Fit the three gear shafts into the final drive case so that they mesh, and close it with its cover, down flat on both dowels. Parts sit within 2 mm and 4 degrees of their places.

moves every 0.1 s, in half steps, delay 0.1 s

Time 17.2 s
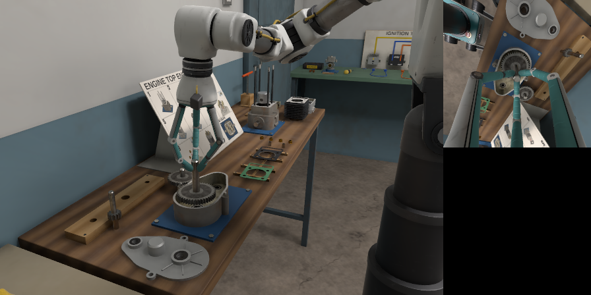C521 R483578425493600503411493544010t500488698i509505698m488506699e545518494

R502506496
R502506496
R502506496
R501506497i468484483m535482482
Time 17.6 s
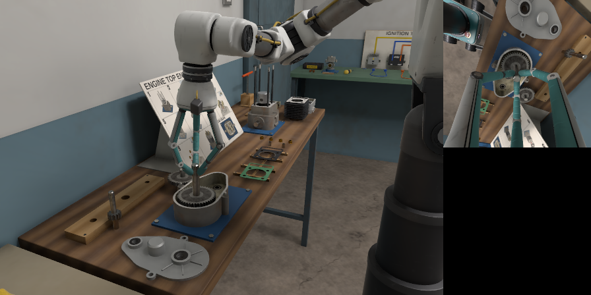C521 R483581425493600503411493544010t500488698i509505698m488506699e545518493

R501506497
R502506499
R503506498
R503506498
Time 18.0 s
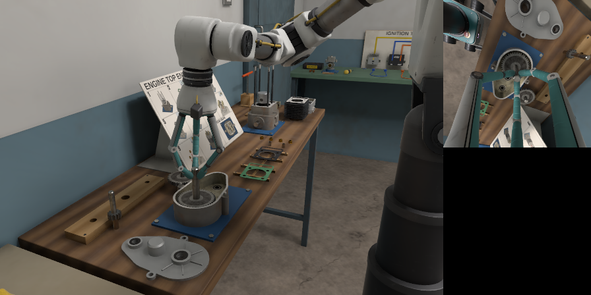C521 R483583425493600503411493544010t500488698i509505698m489506699e546519493

R501506497
R501506497
R501506497
R502504496
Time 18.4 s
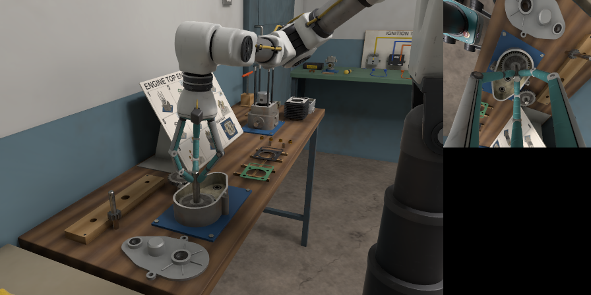C521 R483585425493600503411493544010t500488698i509505698m489506699e546520493

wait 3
R502498499t500515495i475488488m527486487
Rt500505499i491496497m509495497
R502496499t500499500i501500500m499500500
Rt500499500i501501500m499501500
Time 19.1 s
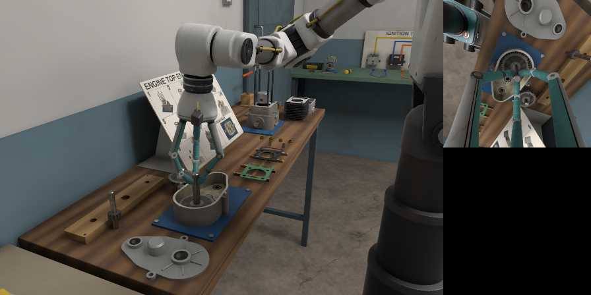C521 R483586425493600503411492544012t500487698i510505698m488506699e547521493

Rt500499500i501501500m499501500
Rt500498500i501501500m499501500
Rt500494500i506504500m495503500
Rt500491500i508505500m494503500
Rt500494501m495503500
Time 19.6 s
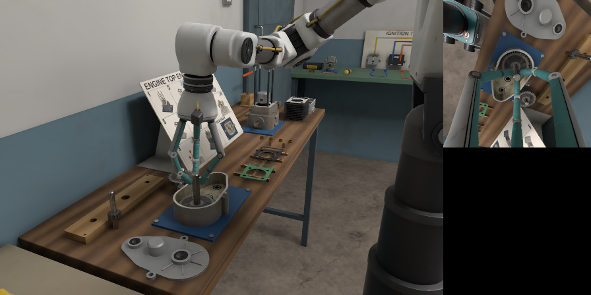C521 R483586425493600503411492544020t500483698i513508699m485508699e547521493

R501496497t500498501i503502501
R501480497
R502462499
R499450506500498500500
